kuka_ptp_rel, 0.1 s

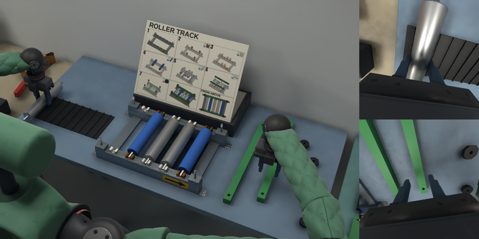R joints 113 75 -116 112 -87 84 -147, 667 -501 81, 0 0 -100, 3 -100 0, 46. L joints 95 74 -100 114 -91 85 -139, 666 464 46, 0 0 -100, 1 -100 0, 43. Torso joints 591. Base. Camera -390 -682 1322, 65 32 -69, 43 -90 -1

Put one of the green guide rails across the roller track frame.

R: PTP_REL {A1 -1.26, A2 -1.98, A3 0.37, A4 -2.60, A5 0.32, A6 -0.91, A7 -0.72}
L: PTP_REL {A1 0.08, A2 -1.47, A3 0.73, A4 0.96, A5 0.41, A6 0.61, A7 2.42}
L: GRIP(33.6)
